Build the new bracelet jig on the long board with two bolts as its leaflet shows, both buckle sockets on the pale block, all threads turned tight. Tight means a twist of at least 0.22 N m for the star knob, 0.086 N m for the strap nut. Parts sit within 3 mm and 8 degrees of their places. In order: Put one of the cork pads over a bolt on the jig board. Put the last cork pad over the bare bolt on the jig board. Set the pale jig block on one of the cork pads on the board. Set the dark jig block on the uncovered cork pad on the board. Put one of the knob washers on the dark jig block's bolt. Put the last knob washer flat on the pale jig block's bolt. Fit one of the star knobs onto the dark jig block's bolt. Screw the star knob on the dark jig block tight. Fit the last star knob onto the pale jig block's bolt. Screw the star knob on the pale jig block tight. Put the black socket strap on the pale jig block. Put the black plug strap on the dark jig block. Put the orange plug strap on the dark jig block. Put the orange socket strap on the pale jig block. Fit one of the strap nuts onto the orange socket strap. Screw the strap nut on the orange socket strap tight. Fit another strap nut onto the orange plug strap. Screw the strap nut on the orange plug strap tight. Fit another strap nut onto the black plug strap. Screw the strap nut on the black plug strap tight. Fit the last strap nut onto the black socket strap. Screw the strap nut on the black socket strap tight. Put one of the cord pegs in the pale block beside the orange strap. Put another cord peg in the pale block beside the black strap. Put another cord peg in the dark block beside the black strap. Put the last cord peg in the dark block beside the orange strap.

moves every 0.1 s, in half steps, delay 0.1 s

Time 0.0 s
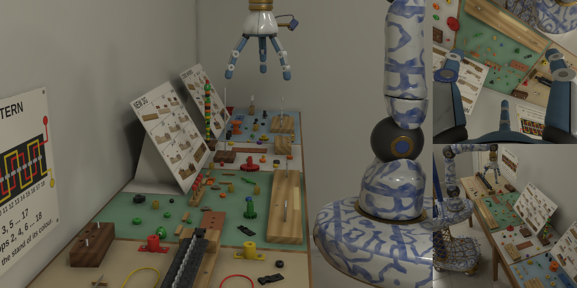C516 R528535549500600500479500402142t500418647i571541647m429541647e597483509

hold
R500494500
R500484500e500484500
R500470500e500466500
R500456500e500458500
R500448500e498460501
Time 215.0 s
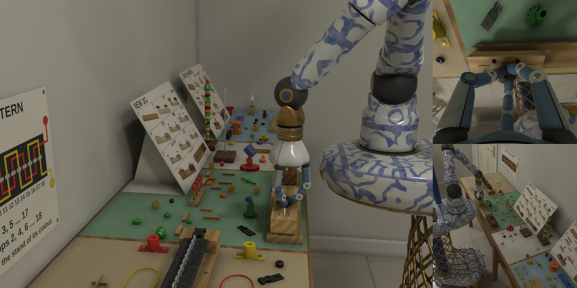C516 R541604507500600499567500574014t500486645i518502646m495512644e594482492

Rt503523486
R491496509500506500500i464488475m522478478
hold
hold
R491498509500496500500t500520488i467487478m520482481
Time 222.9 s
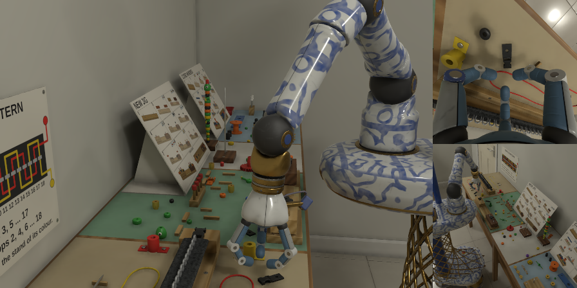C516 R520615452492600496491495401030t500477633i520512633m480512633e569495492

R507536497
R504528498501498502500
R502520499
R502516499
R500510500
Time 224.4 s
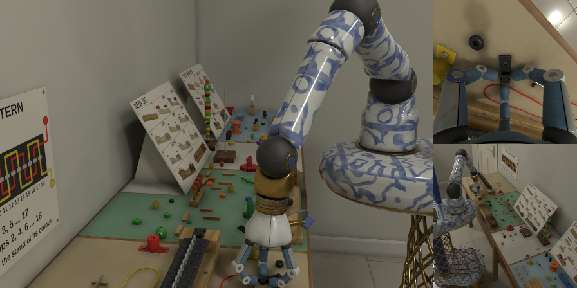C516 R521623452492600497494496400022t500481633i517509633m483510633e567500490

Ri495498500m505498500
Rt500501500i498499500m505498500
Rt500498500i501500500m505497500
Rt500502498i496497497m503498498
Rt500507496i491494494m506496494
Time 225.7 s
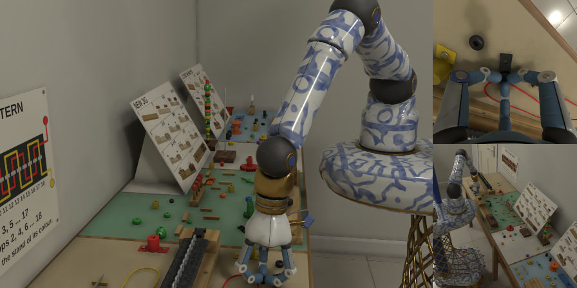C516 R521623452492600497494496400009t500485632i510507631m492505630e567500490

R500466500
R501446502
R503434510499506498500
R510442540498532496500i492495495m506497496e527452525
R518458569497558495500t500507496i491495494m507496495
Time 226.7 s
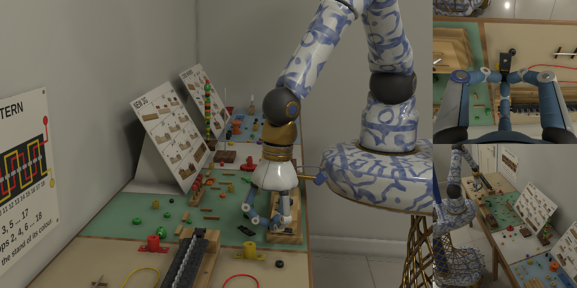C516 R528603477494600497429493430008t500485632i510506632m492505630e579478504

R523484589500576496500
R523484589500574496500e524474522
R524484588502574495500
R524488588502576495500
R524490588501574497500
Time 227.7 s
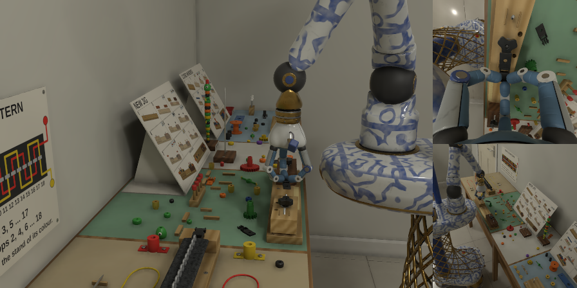C516 R542597524500600500419500558008t500485632i510506632m492505630e587466519

R503520512502510499500t500506496i491495493m507496495
R499514503t500505497i493496495m505497497
R500504500
Rm505497496
hold
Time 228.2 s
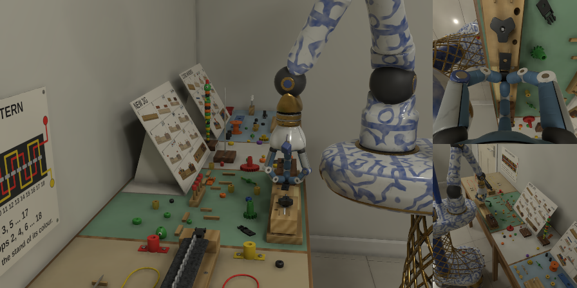C516 R543600527500600501424499565008t500485632i510506632m491505631e584468518

hold
hold
hold
R500508500496494500500
R500516500494488501500
R498516501
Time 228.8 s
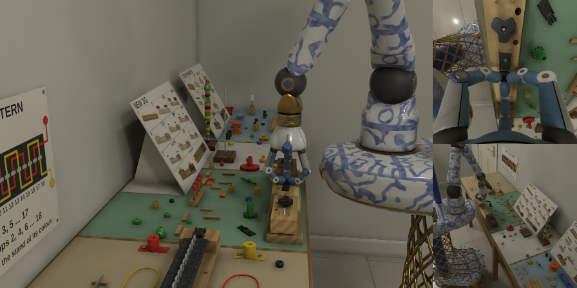C516 R543602527500600499422501563008t500485632i510506632m491505630e582468519

R500514500498496501500
R500512500
R500510500
hold
hold
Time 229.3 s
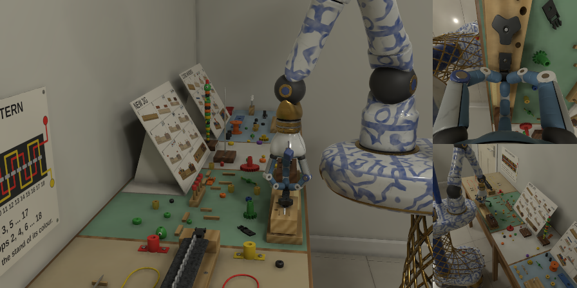C516 R543605527499600498420501560008t500485632i510506632m491505630e578470520

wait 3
R500500500
hold
hold
R500504500
R501508502
R501510502
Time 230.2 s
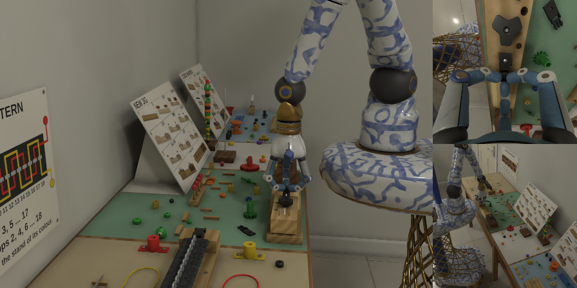C516 R543606527499600498420501560008t500485632i510506632m491505630e577470520

R500508500
R500506500
R500506500
Re497504495
hold
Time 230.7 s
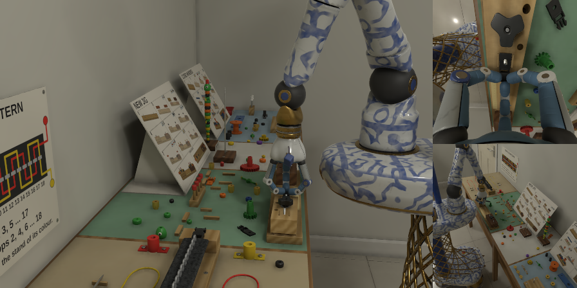C516 R543608527499600498420501560008t500485632i510506632m491505631e575471519

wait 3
Rt500503498i496498497m503498498
Rt500499500i499500500m501500500
Ri501500500m499501500
Rt500498500i502501500m498501500
Rt500497500i503502500m497502500
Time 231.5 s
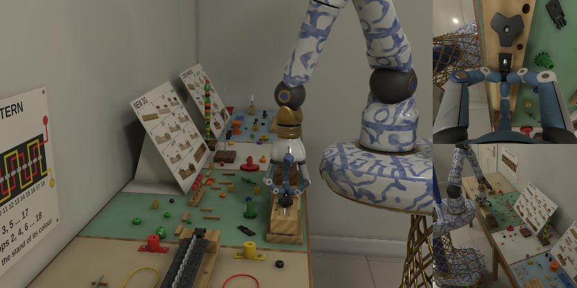C516 R543608527499600498420501560009t500485632i510506632m491505631e575471519

Rt500497500i503502500m497502500
Rt500492500i509505500m491505501
Ri509505501m490506502
Rt500494501
hold
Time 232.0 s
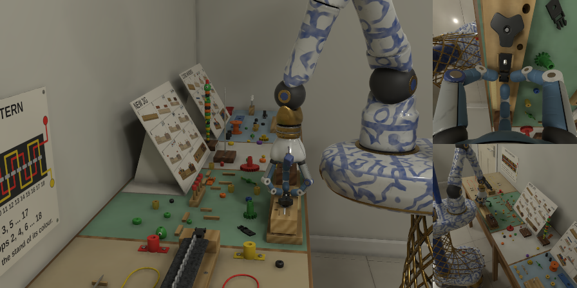C516 R543608527499600498420501560029t500476632i519511632m482511632e575471519

hold
Ri501500500
Rm499500500
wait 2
R501484502t500496500i504502500m496502500
R497466499
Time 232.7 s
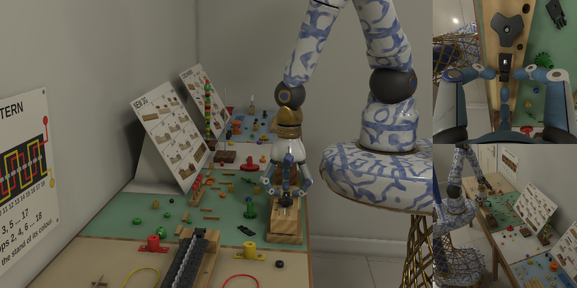C516 R543607527499600498420501560035t500474633i522513633m478513633e577470519

R482460491501492502500t500497500
R461466479501480502500
R431486462501466502500
R407508449502454504500
R402526443503446507500
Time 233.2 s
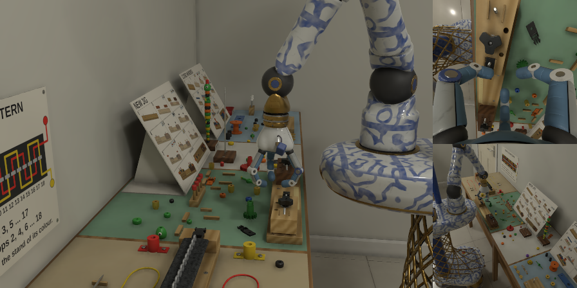C516 R528601519498600498408499539042t500471633i525514633m475514633e577472515

R407532445503440510500
R419534450503442510500
R436536460503452510500
R464536475501470506500
R487530491
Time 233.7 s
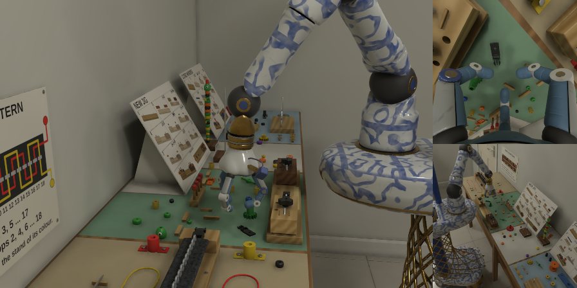C516 R509611507492600500401492494042t500471633i525514633m475514633e564484509

R497516499499498503500e493510495
hold
hold
hold
hold
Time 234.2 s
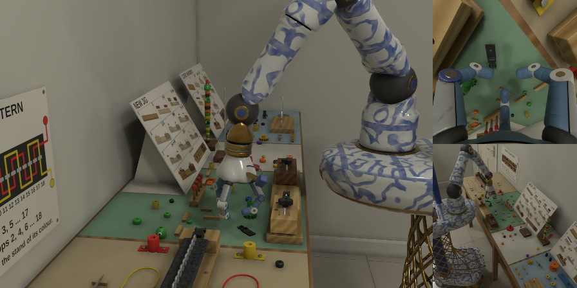C516 R508613507491600499401491493042t500471633i525514633m475514633e563485508

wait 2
R501520497
R502538495
R502534495
R503524496
R500516500
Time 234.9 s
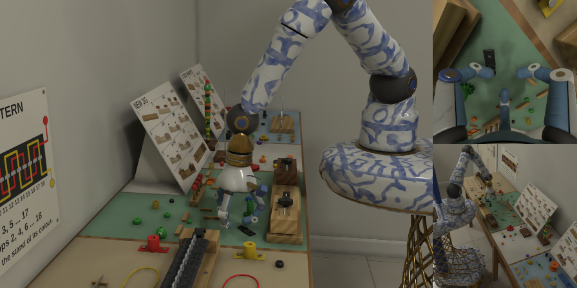C516 R509619506491600500401491493042t500471633i525514633m475514633e560490507

R500512500
hold
hold
hold
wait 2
R496502502
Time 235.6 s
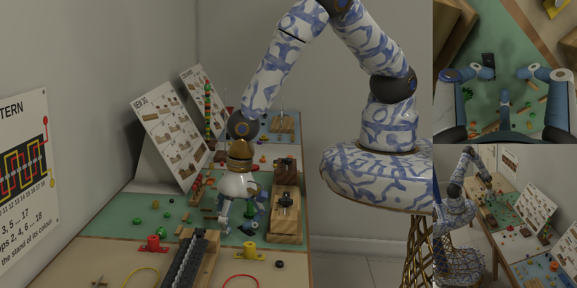C516 R509621506491600499401491493042t500471633i525514633m475514633e559490507

R492504502
R486504502
R482502504
R482502504t500499501
R482502504
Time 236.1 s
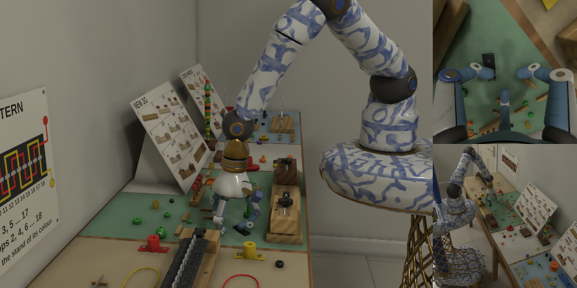C516 R505621507491600499401491493042t500472632i525514633m475514633e557492507

R481502502
R484502503t500499501
R490502503
hold
Rt500499502
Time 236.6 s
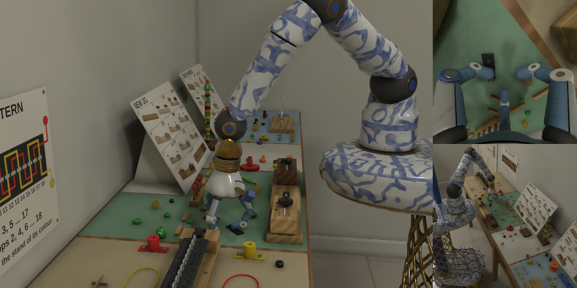C516 R502621507491600499401491493042t500471632i525514633m475514633e556493508

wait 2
R503492501503500501500
R506480504507500501500
R518472505518500505500
R528470507528500509500t500501499
R528474507528500509500
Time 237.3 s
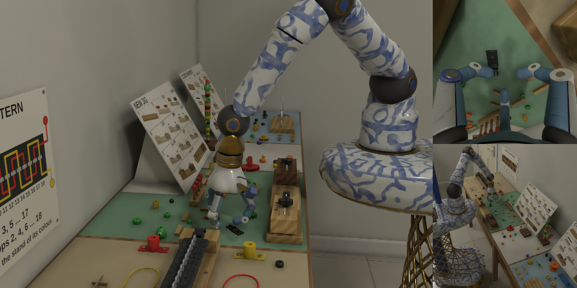C516 R505617508489599509401490492043t500470634i525514633m475514633e565491499

R520482504520500506500
R508492503511500504500
hold
hold
R501500502502500499500
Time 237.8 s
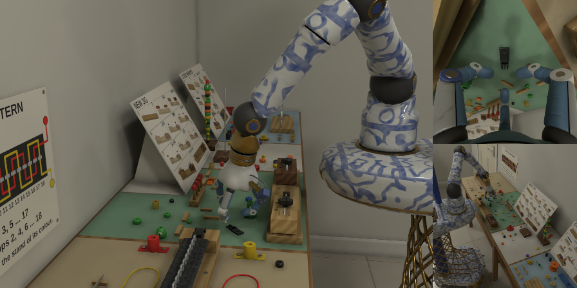C516 R508613510485597521401487490042t500471633i525514633m475514633e571492493

hold
hold
hold
R502518499500498500500
R502534499
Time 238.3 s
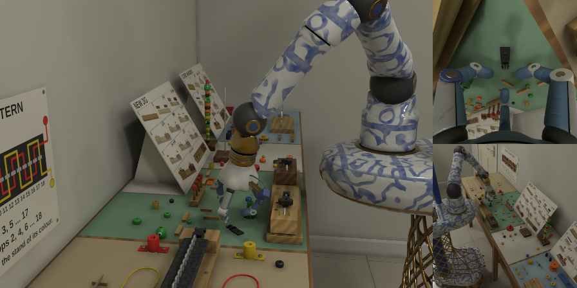C516 R508615510485597521401487489042t500471633i525514633m475514633e571493492

R500534500
R500528500
R501522502
R501516502
hold
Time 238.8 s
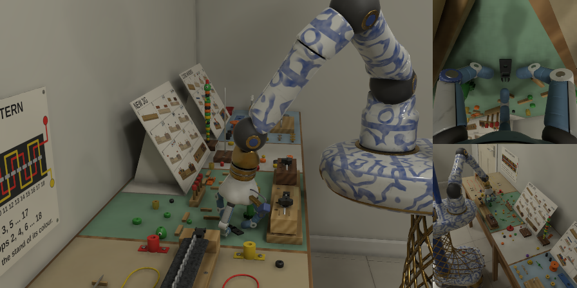C516 R508622510485597521401487489042t500471632i525514632m475514633e567498491

R500504500
hold
Rt500499501
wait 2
Ri501500501
hold
Rt500498501
hold
Rt500502501i499499501m503499500
Rt500508501i493496501m507496500
Rt500512501i490494501m511494500
Rt500511500i490494500m510494500
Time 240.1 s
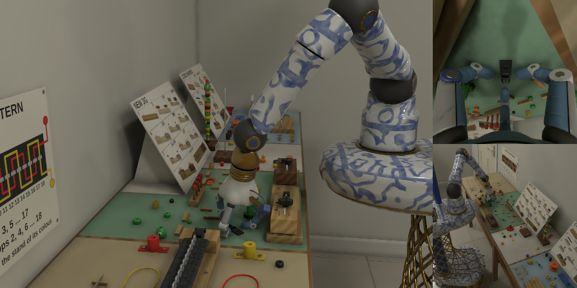C516 R508622510485597521401487489033t500476632i521513633m479512633e567498492

Rt500507500i496497500m505497500
Rt500501500i496498500m504498500
Rt500497499i498498498m502499498
Ri497497498
Rt500501499i496496498m503498498
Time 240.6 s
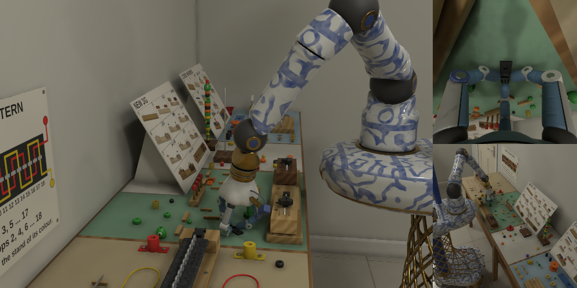C516 R508623510485597521401487489018t500482632i515510632m487508632e567498491

hold
Rt500502500i498497499
hold
hold
R500484500
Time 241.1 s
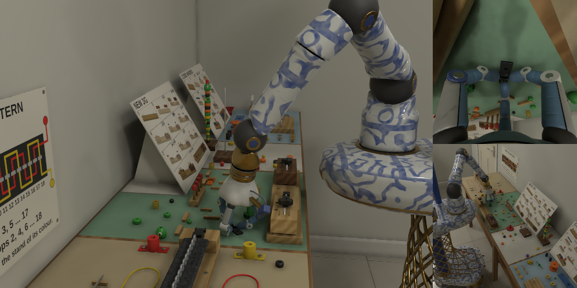C516 R508623510485597521401487489016t500481632i514509633m490506631e567498491

R500464500500498500500
R502440499500496500500e530466508
R505428496501490497500e540458510
R518440482505466493500
R530458470511440486500
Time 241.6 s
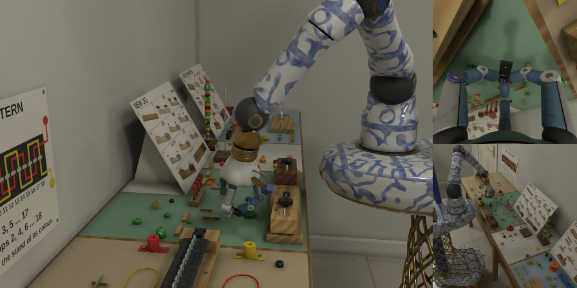C516 R510608508485597520403489476016t500481633i514509633m490506631e575488494

R536472463514426482500
R537482462514424482500
R537484462512424483500
R537484462512424483500
R537484462512424483500
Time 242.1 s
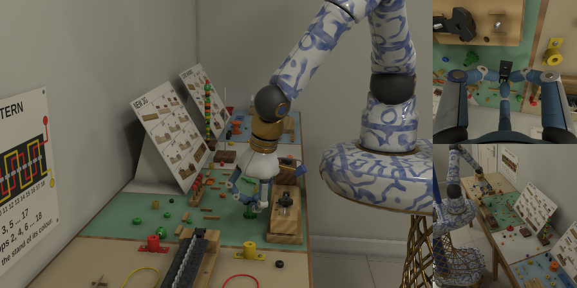C516 R520602497485597521444509418016t500481633i514509633m490506631e582481498

R537484462512424483500
R536486465512426483500e515486508
R536486465512428483500
R533486467510434484500
R526488472507444488500
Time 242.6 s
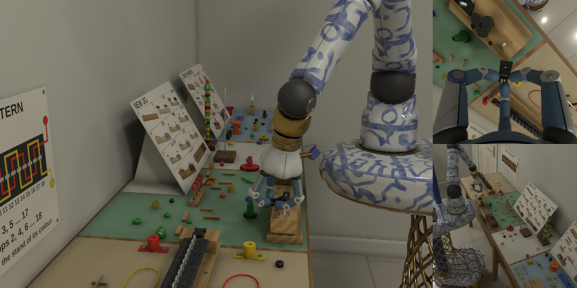C516 R530598487485597521514523404016t500481633i514509633m490506631e586476502

R520492482506462490500
R512494488504478494500
R505498496501490497500
R502500499
R500500500500500500500
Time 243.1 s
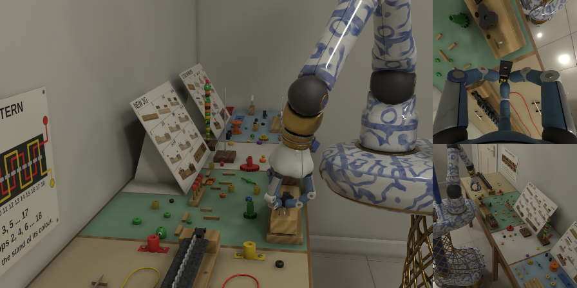C516 R533597484485597521534525409016t500481633i514509633m490506631e586475503

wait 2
B500496500
B501487500
B501478500
B501470500
B502462500
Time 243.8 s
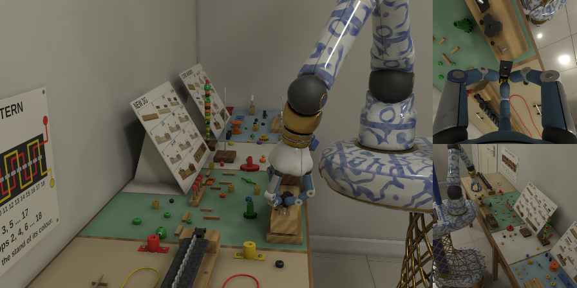C516 R534597491485597521534525409016t500481633i514509633m490506631e587475512

B503455500
B503450500
B503445500
B503442500
B503438501
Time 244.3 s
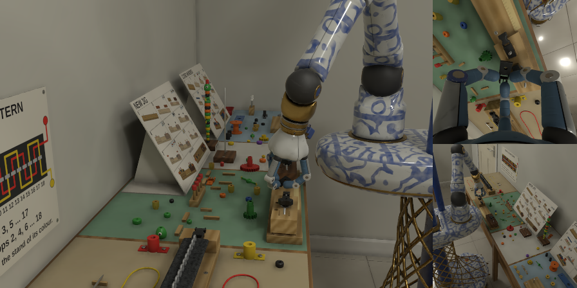C516 R537597518485597521534525409016t500481633i514509633m490506631e590475540

B503438500
B503439500
B503441500
B503444500
B503449500
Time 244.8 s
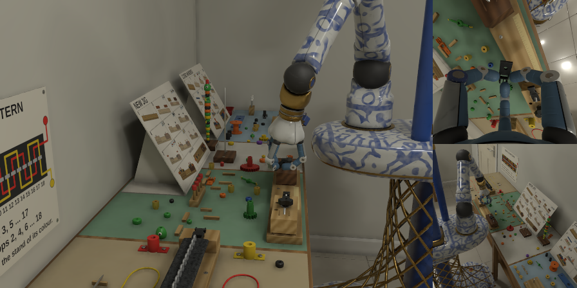C516 R540597552485597521534525409016t500481633i514509633m490506631e593475573

B503454500
B502462500
B501470501
R501500497 B501478500
B501487500
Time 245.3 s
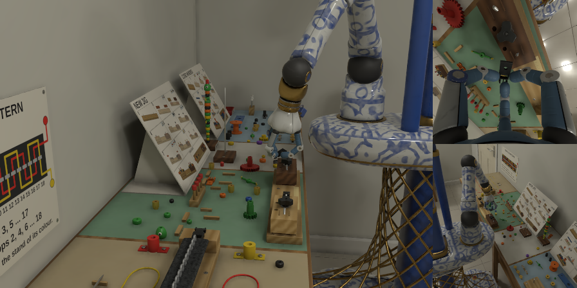C516 R542597573485597521534525409016t500481633i514509633m490506631e595475593

hold
hold
R505500496494488496500
R511498495485474492500
R518498491476462487500
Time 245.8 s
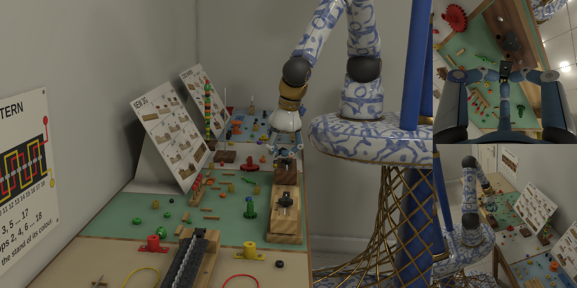C516 R543597574486598516541521411016t500481633i514509633m490506631e594473597

R521498488471454485500
R521498488468450489500
R521500488467450491500
R520504491471456494500
R514508491477466498500
